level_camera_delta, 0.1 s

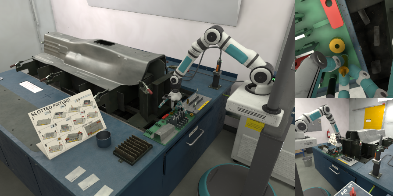R 204 943 1472, 0 100 0, 39 0 92, 10, tips 0 -13 146, 104 -34 136, 8 10 146, -7 11 146, -102 -33 138. Base. Camera 996, 0 50 87, 100 0 0

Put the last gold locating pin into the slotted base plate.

R500500500500500500490t500521486i494502504m488484487r511485488l503501502 B500500500
